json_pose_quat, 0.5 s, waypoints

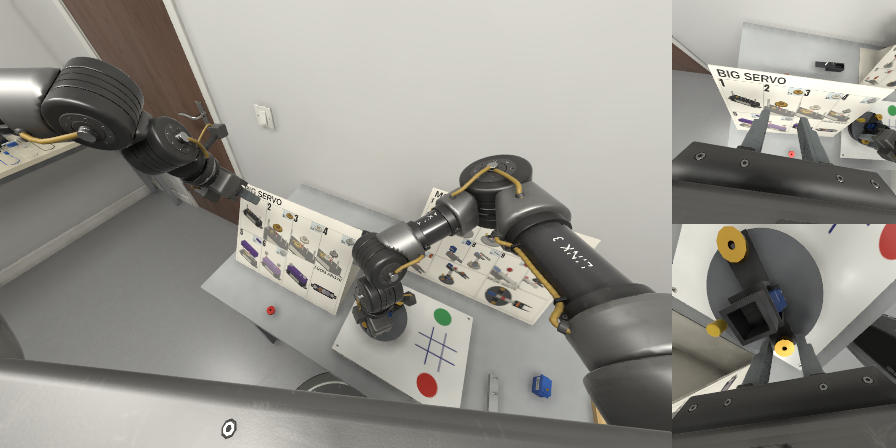R 322 -61 88, 0 1 -100, -90 -43 0, 34. L 508 256 355, 43 -25 -87, -50 -87 0, 40. Base. Head 5 50. Camera 127 7 726, 64 6 -77, 9 -100 0
{"right": {"position": [0.322, -0.061, 0.088], "rotation": [0.002, -0.847, 0.532, 0.004], "gripper": 0.034}, "left": {"position": [0.508, 0.256, 0.355], "rotation": [0.066, 0.934, -0.248, 0.249], "gripper": 0.040}, "base": [0.000, 0.000, 0.000], "head": [0.089, 0.873]}

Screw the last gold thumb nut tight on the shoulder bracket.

{"right": {"position": [0.322, -0.060, 0.089], "rotation": [0.003, -1.000, -0.027, 0.002]}}
